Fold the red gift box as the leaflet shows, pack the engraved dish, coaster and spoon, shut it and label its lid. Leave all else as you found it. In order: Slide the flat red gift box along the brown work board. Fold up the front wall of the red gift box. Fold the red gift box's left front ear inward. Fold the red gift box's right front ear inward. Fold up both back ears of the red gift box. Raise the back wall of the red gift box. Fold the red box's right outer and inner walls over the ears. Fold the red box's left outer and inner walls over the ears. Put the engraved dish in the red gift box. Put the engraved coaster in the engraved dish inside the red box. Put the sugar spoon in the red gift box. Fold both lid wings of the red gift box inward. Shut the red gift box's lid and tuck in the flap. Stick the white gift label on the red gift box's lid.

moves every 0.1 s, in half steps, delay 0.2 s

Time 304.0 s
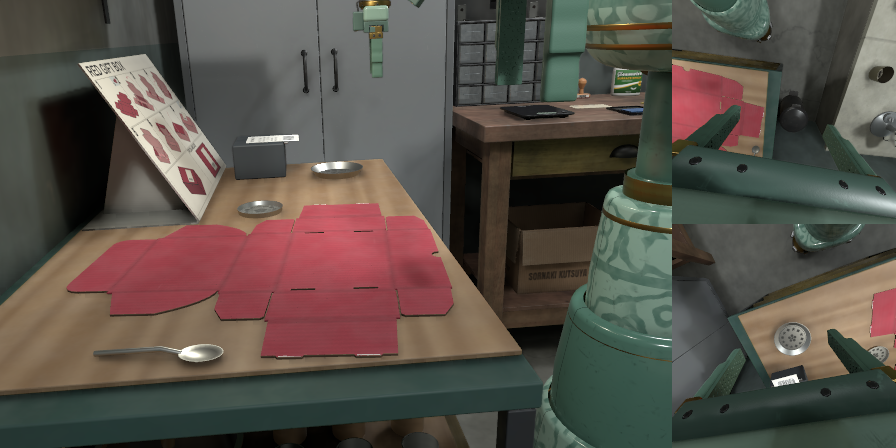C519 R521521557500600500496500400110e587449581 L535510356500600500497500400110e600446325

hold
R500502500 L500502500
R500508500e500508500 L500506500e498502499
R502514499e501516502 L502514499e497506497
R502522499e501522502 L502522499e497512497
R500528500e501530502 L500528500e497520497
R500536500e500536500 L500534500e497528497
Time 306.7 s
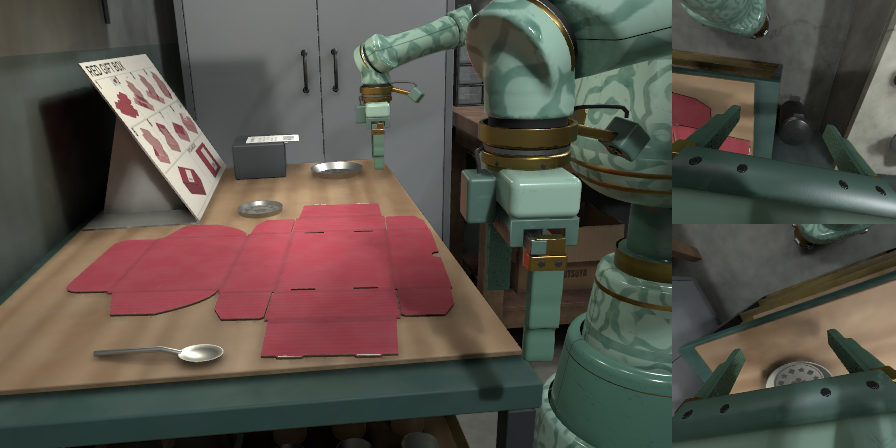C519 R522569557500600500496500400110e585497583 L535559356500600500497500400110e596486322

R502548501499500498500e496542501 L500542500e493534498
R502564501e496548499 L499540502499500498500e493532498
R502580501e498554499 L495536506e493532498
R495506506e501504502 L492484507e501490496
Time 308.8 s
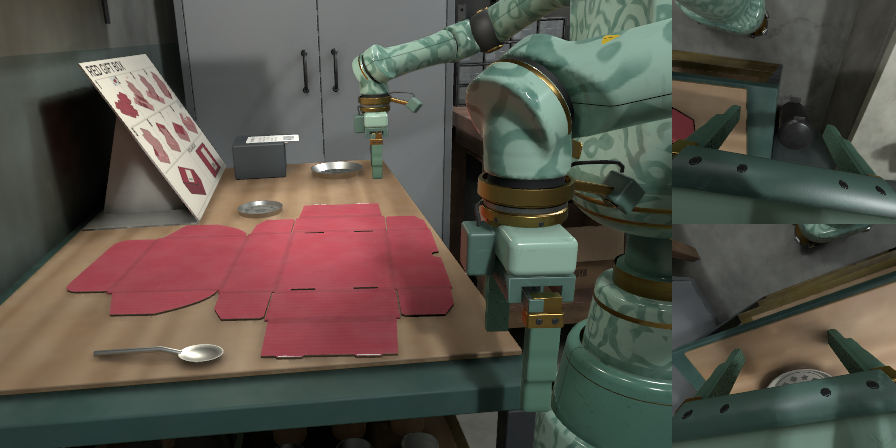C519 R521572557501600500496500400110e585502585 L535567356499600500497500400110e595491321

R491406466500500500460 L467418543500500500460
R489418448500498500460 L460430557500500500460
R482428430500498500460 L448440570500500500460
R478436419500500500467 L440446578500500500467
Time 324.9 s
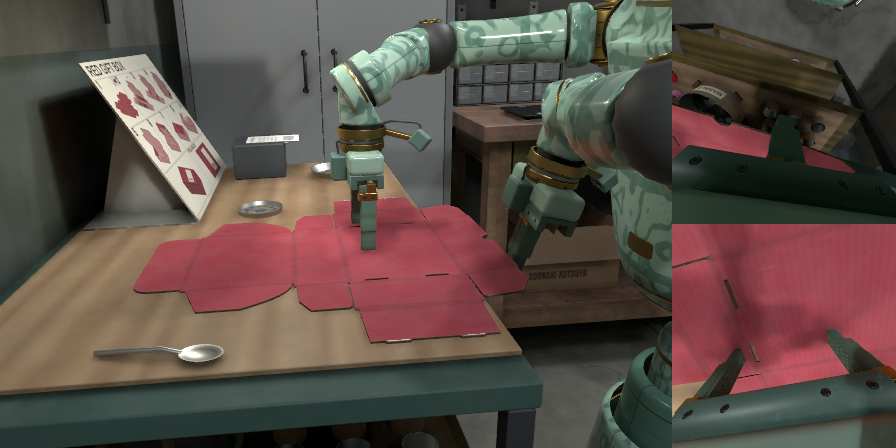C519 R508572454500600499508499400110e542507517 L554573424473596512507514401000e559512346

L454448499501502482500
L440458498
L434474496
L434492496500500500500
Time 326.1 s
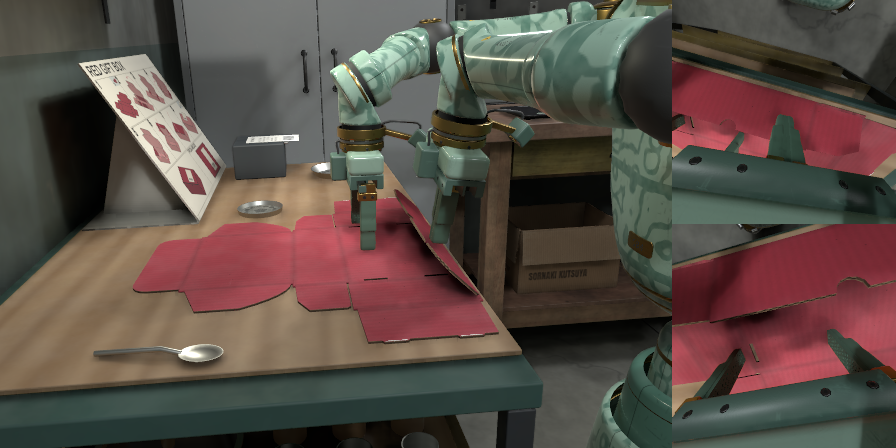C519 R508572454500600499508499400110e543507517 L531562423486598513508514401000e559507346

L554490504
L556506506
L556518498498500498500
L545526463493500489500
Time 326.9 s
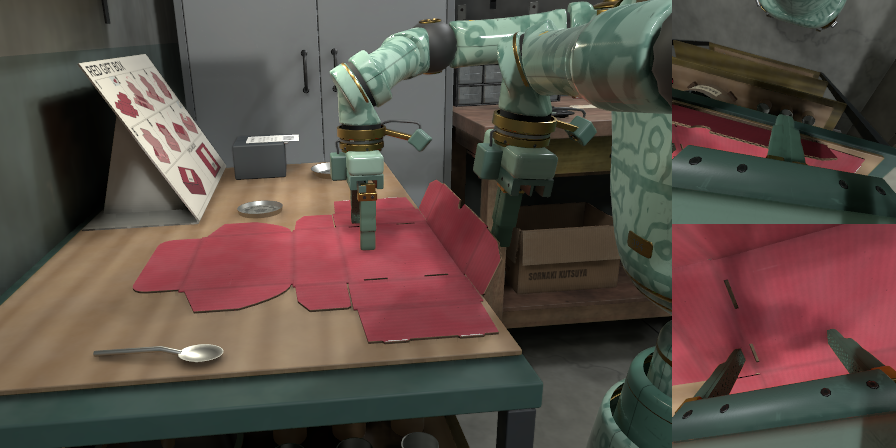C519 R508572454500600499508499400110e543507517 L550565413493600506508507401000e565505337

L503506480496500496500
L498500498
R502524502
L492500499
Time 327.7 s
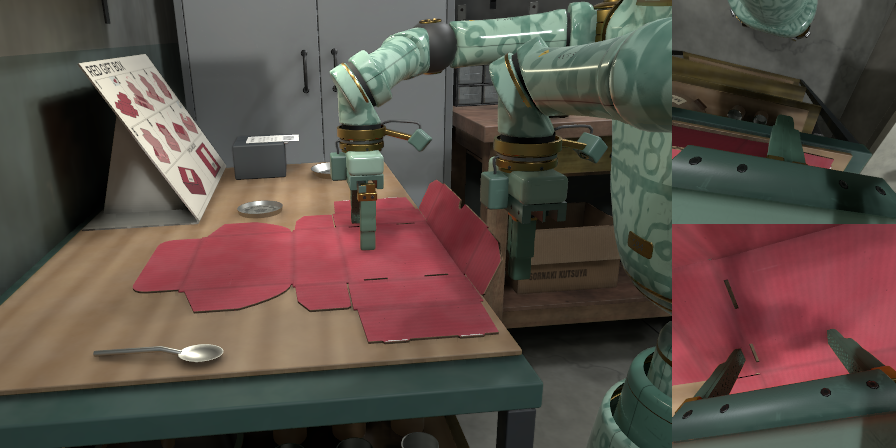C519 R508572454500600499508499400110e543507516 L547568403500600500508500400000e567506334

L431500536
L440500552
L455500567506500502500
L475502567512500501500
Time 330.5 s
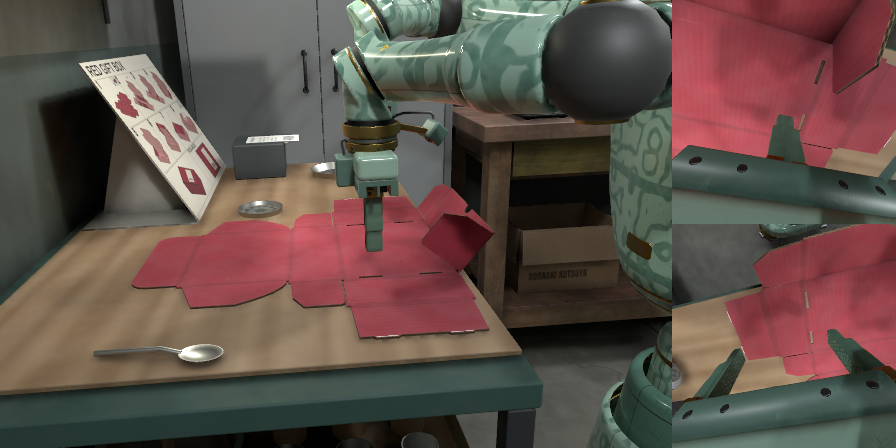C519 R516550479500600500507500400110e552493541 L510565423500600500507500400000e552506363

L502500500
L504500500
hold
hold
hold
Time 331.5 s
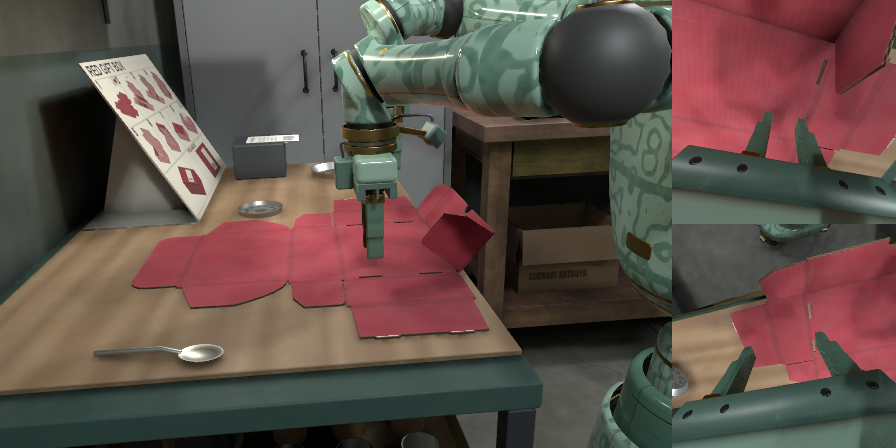C519 R526550481500600500506500400070e556492548 L510566423500600500507500400053e552508365

R584522502500500498468 L496514506500500500530
R568538497 L498516504
R549552493 L500520502
R521568491 L500522500
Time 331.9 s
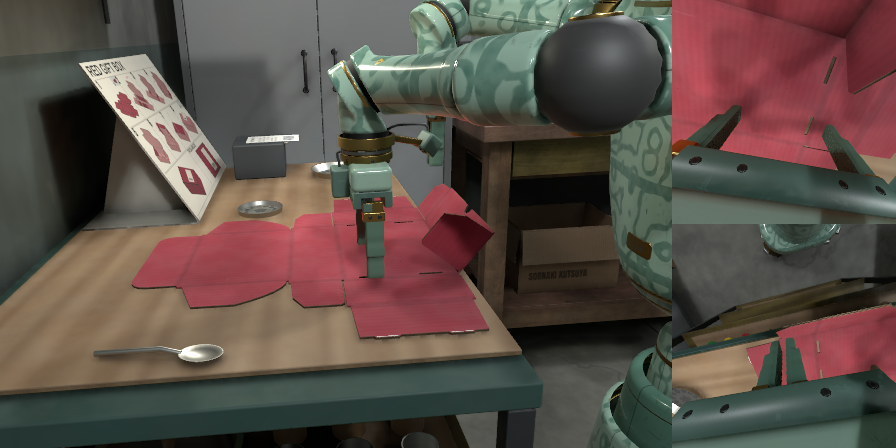C519 R544554482499600500506500400000e559493552 L509569425501600500506500400110e551510367

R495574492 L500524498
R454550495 L500526498
R422518497
R415502488
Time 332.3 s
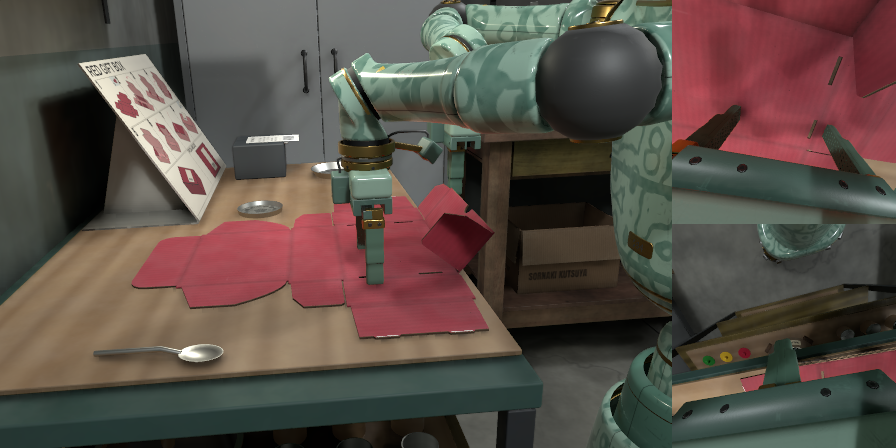C519 R547568480500600500506500400000e556501550 L509571425500600501506501400109e551511367

R425500477
R437500456
R446498440
R464498435494500502500
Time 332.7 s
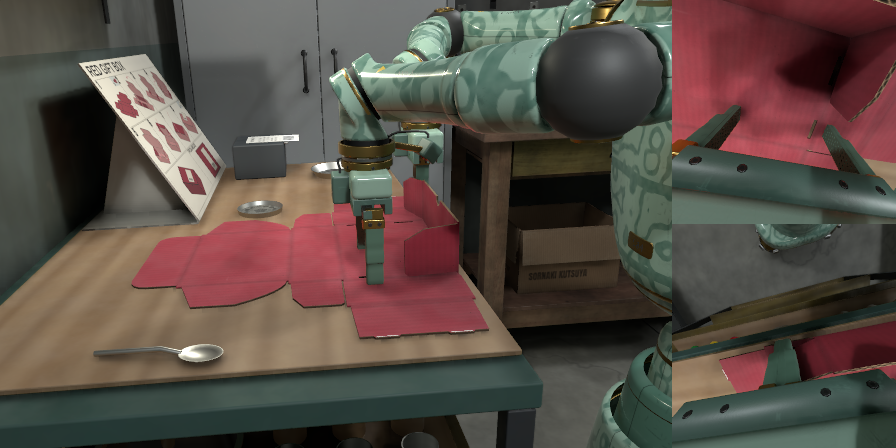C519 R530569477501600500506500400000e551502542 L509571425500600501506501400109e551511367

R486500439486500501500
R506500446484500501500
R521500455488500499500
R528502464492500499500
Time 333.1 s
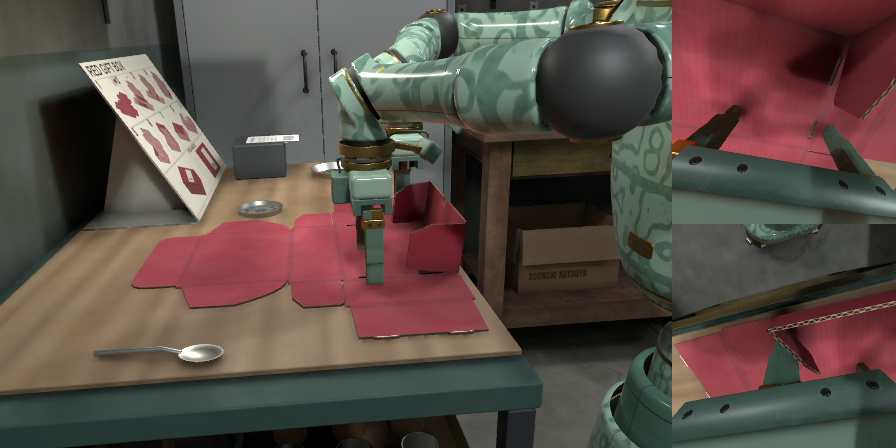C519 R525569464501600494506494400000e547504534 L509571425500600501506501400109e551511367

R532502474
R521500485
R502500500
R472502524504500498500
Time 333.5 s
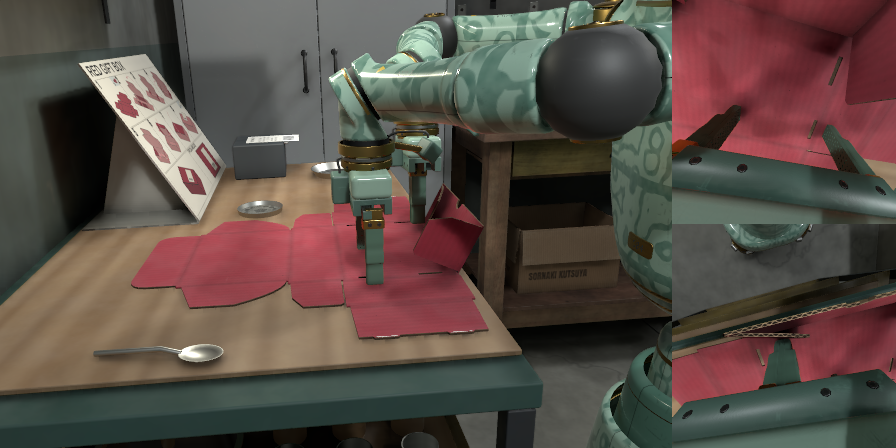C519 R531569457500599489506489401000e546504532 L509571425500600501506501400109e551511367

R451500547508500501500
R460500557512500501500
R478500561514500501500 L502522498
R460496559512500501500 L502500498
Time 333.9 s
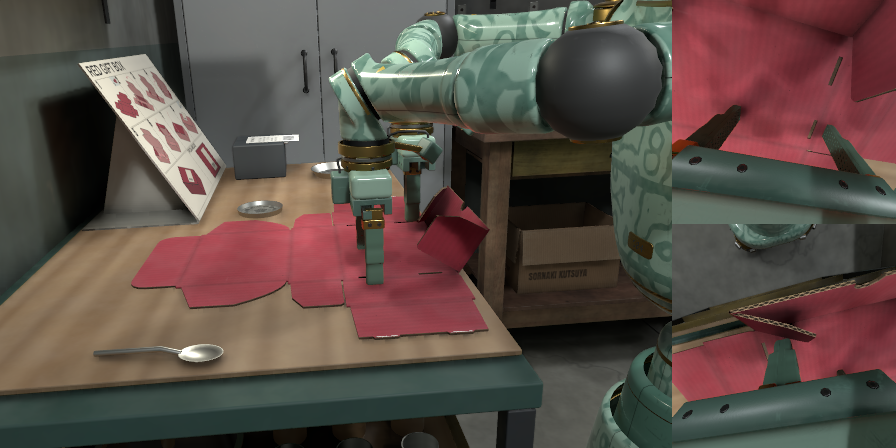C519 R525568463500600493506493400000e548503535 L509571425500600501506501400109e551511367

R438492554 L502480500
R456492533 L500476500
R487494511
hold
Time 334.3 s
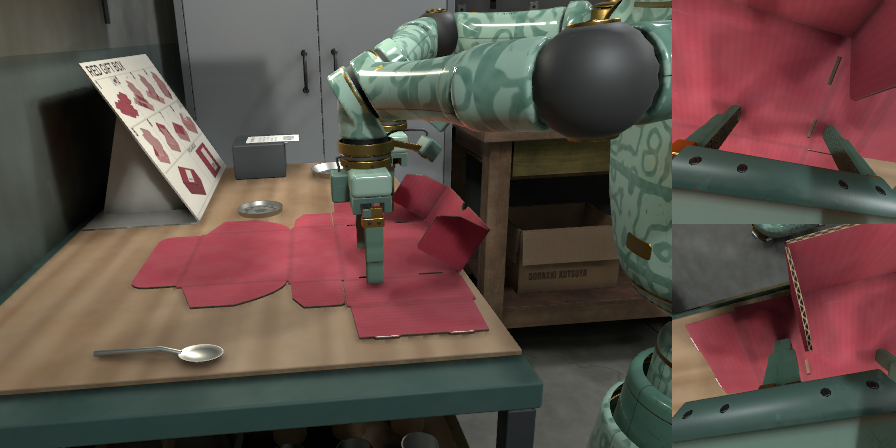C519 R516568475500600499506499400000e549502538 L508569425501600500506500400110e551508366

R500500500
hold
hold
R473498510 L486496467500500500460
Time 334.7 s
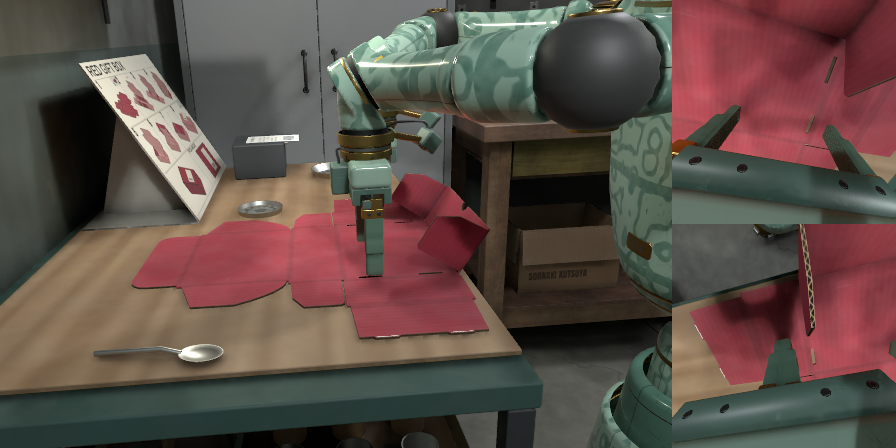C519 R515567476500600499506500400000e549502538 L509568425501600500506500400110e551508366

R444498522 L470496434500500500460
R434498528 L463496419500500500460
R434496530502500500500 L465496420500500500460
R436496528 L467496420500500500460
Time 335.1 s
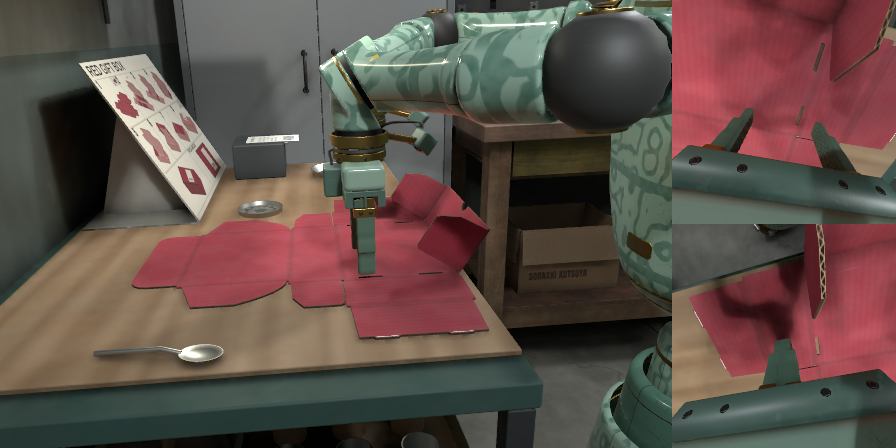C519 R508567479500600499506499400000e549503537 L504567416501600500506500400056e553508361

R438498526 L467498422500500502470
R449506521 L470504432
R461514515 L476512446
R479526509 L486524469
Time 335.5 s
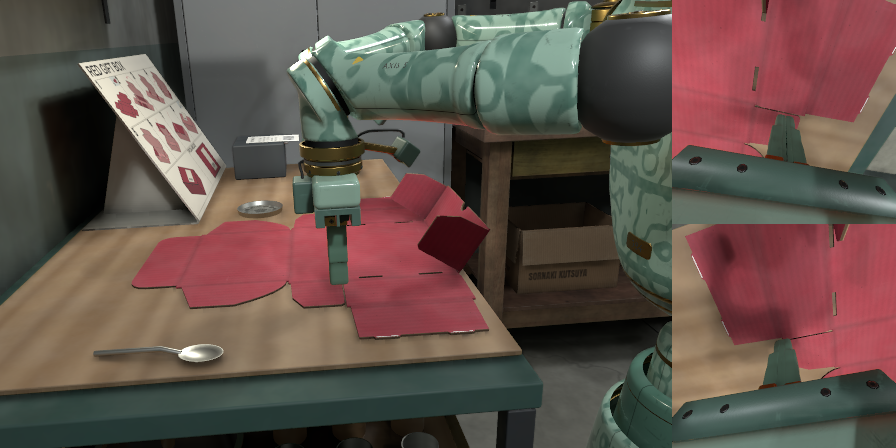C519 R494567485501600500506500400000e547505532 L497567399500600501506501400000e555509354

R492532499 L495532490
R499522490 L499524508
R501504484 L499504518
R501486482 L499492522
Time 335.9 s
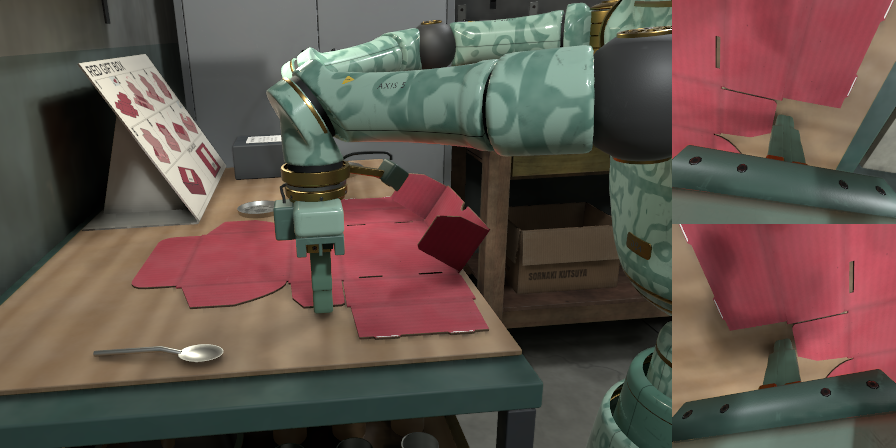C519 R490572486500600500506500400000e546508529 L494572393500600500506500400000e555512354

R501472486498500502500 L499476520
R504460476490500503500 L500460526510502505500
R506456468482500507500 L504456534519502509500
R504464466473500510500 L504464536525500512500
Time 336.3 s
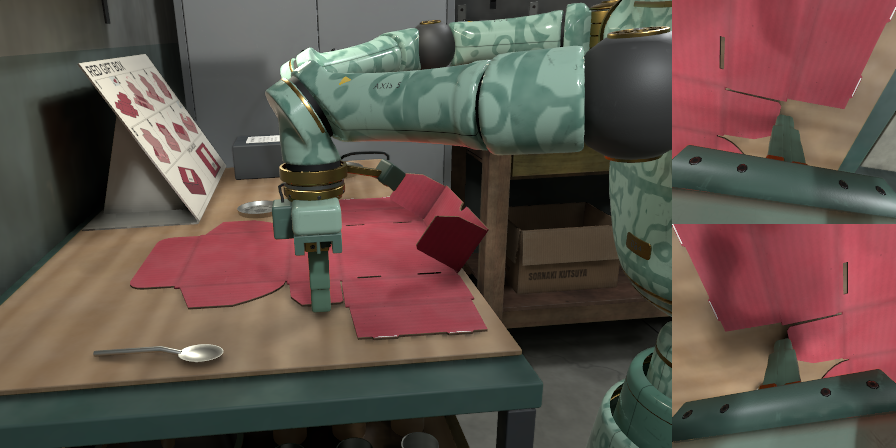C519 R490569484500600501506501400000e546506529 L493569395500600499506499400000e555510355

R504476468469500512500 L502476536529498514500
R504486470469500512500 L502486536529498514500
R506492466471500508500 L501492538527500514500
R502492466484502505500 L498490536515500509500
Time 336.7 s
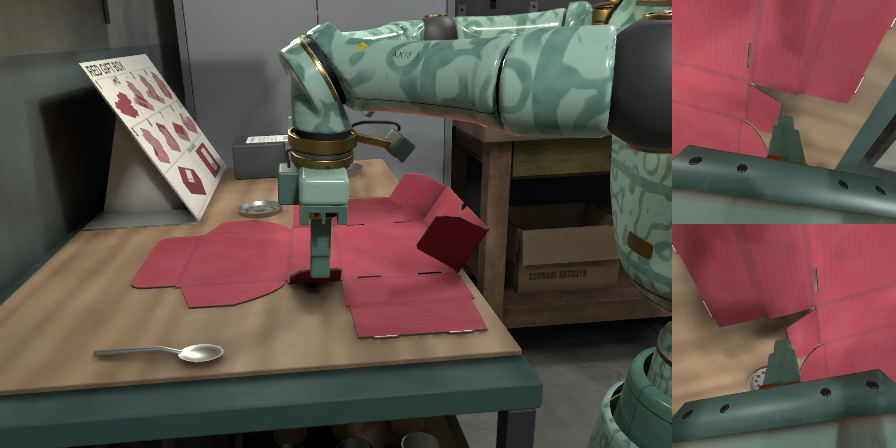C519 R490561479491598483505484401000e549506537 L494561400490598516506516402000e558511348

R505494456494500504500 L499492544
R506500444 L498500558502500500500
R504510436 L498510566
R504522440 L498522560
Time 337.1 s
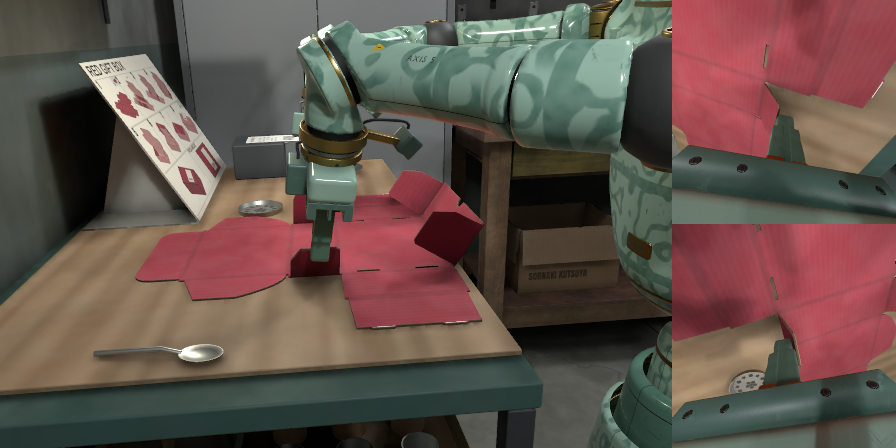C519 R491560471487596474506474403000e548507535 L493560408485596524505525403000e557512351

R505532450 L499532550
R505538462 L502542536
R502538476 L500540526
R501522488 L501526514
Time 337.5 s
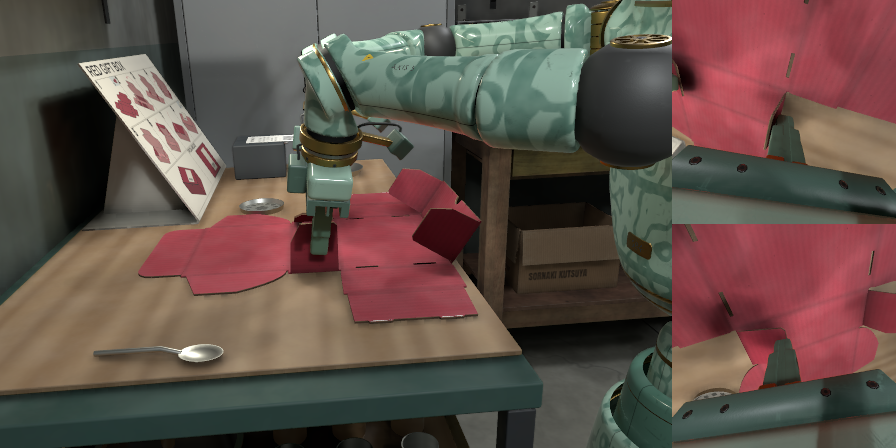C519 R491566459488596474506475403000e545510527 L493565420485596525505526404000e554515359

R502506496 L500508502
R501486508 L501482486
R500466524 L502460470
R499454542 L503452458
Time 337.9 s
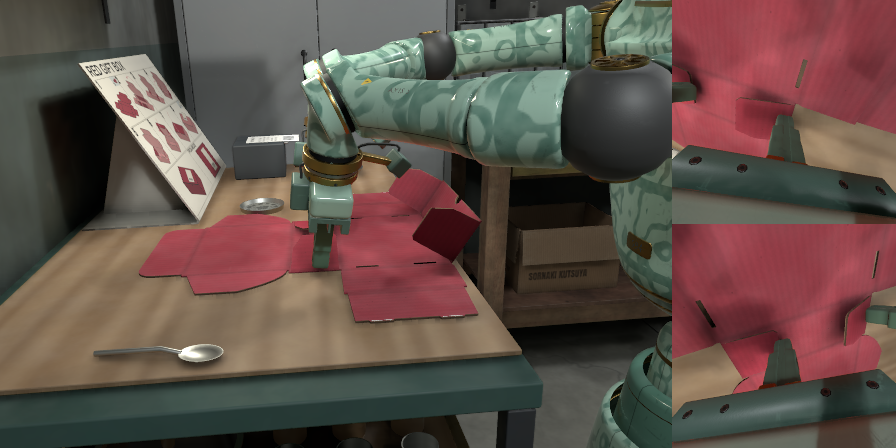C519 R491569457487596474506474403000e545511526 L493569423485596525505526404000e554516359

R498460554 L503458450
R496478560 L504476442
R496492558502500498500 L504492440
R497486538510500495500 L505488462490500493500
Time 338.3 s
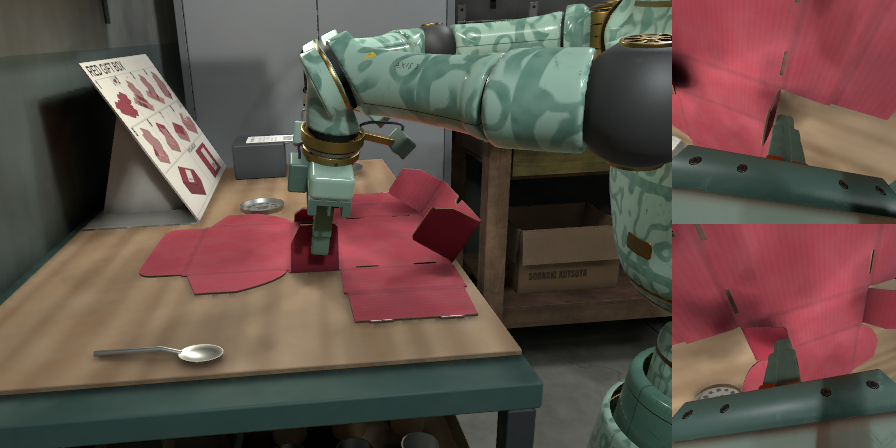C519 R491561466487596474506474404000e548508534 L493560413485596525505526404000e557512351

R499472514519500491500 L501474486481500489500
R500466504523500489500 L500468498477502486500
R502466502525498490500 L500468500477502486500
R502466500527498490500 L500466500477502486500
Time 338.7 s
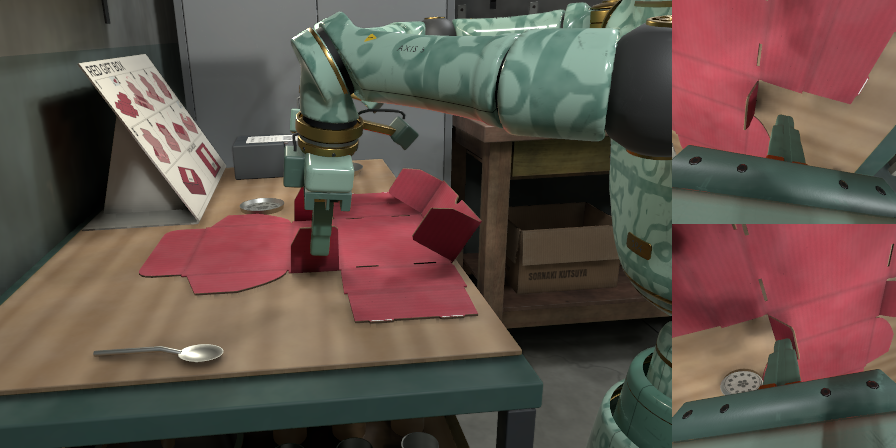C519 R490557473492598482505482402000e546503531 L493557406490598516506517402000e555507354

R502468500525498490500 L502466500479500487500
R500478500514500493500 L502478500486500493500
hold
R502498500
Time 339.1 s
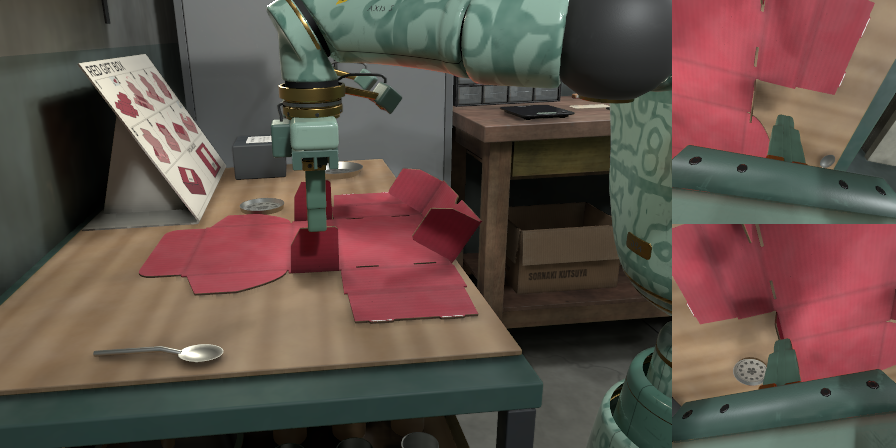C519 R491550473500600499506499400000e544496521 L493550406500600501506501400000e552500364

hold
R502504496 L500502500
R501528478494500500500 L501514508510500505500
R503558460488500499500 L501528516519500511500
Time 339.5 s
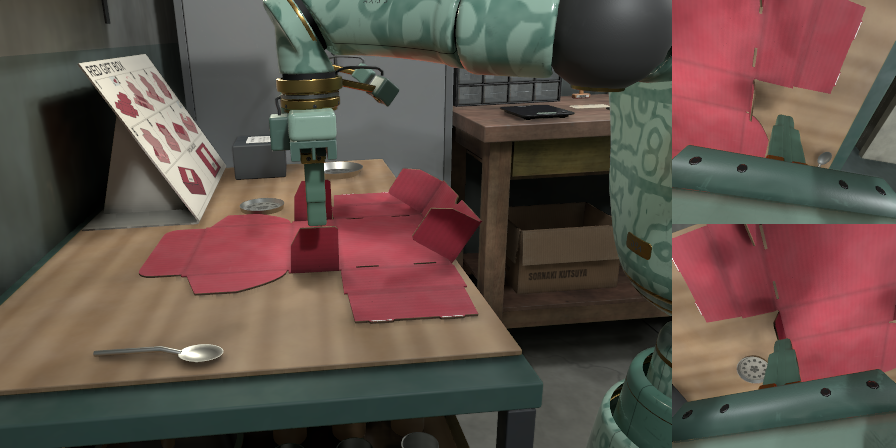C519 R490550473500600500506500400000e544496521 L493550406500600500506500400000e552500364

R502584464488500499500 L501536518523500514500
R501594480490500501500 L501534520523500514500
R502578494 L501532522523498514500
R502550500 L501528522521498513500
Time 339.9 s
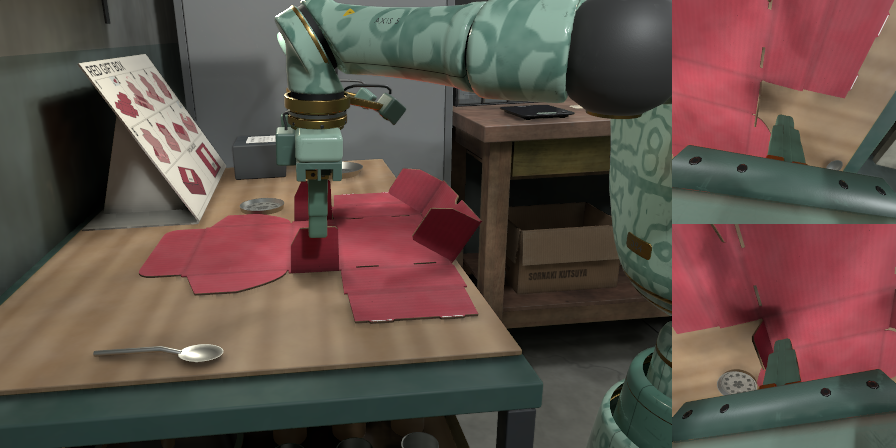C519 R491564466501600493505493400000e543507519 L493556409492599513505514401000e554508356

R500522500 L500512524514500507500
L500498532506500502500
L497500550
L496508562
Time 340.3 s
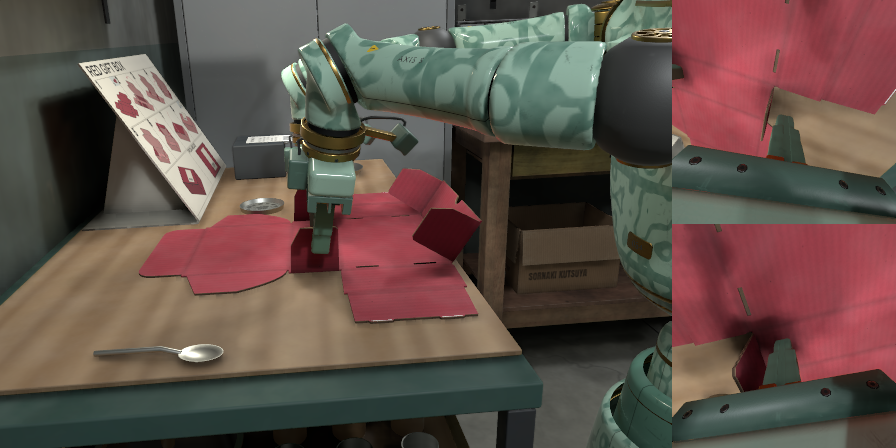C519 R491572466500600492505492400000e543510519 L493560414485596525505526404000e555512354

L496522560
L497532550
L498538536
L498538526
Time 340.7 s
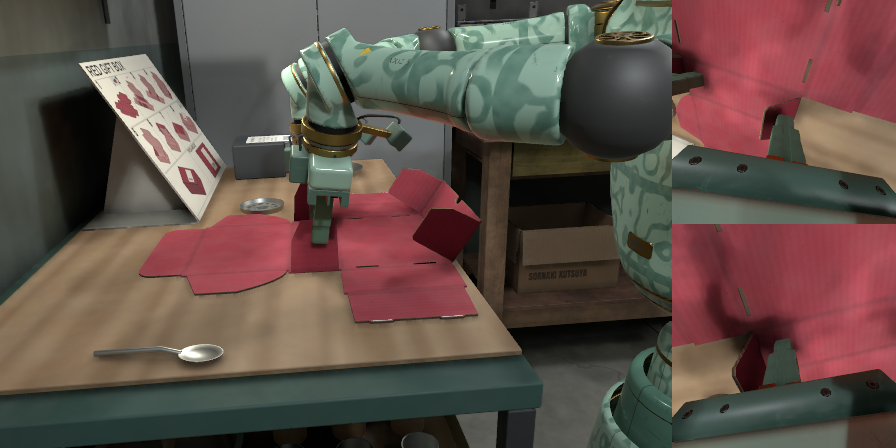C519 R491572466500600491505491401000e543510519 L493563426485596525505526404000e552514364

L499526514
L498506502
L499482488
R504508498 L500462474
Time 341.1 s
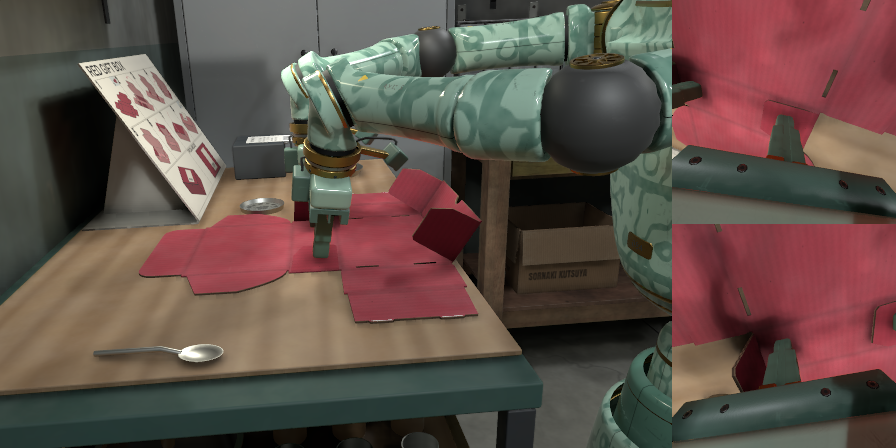C519 R491572466500600492505492400000e543510519 L492569431485596525505526404000e552517367

R514480495502500500500 L501454458
R529446490506500498500 L501462448
R539422487508502501500e502440506 L504476440
R547422483508502501500 L506488442498500500500
